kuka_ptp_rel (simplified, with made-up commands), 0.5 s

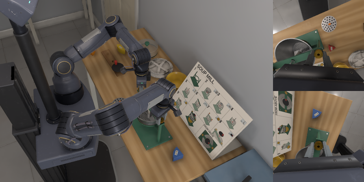R joints 29 31 45 99 136 -70 95, 461 -220 205, 0 0 -100, -88 -47 0, 29. L joints 9 67 77 94 109 -96 -117, 428 -13 206, 1 0 -100, 28 96 0, 29. Torso joints 538. Base. Camera 152 -863 1225, 19 63 -76, 96 -28 0

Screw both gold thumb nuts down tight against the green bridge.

R: PTP_REL {A1 -7.45, A2 -2.93, A3 -10.87, A4 -0.09, A5 5.85, A6 3.04, A7 54.43}
R: GRIP(0.0)
L: PTP_REL {A1 0.35, A2 3.13, A3 3.40, A4 -0.15, A5 -2.85, A6 -3.65, A7 -45.32}
L: GRIP(0.0)
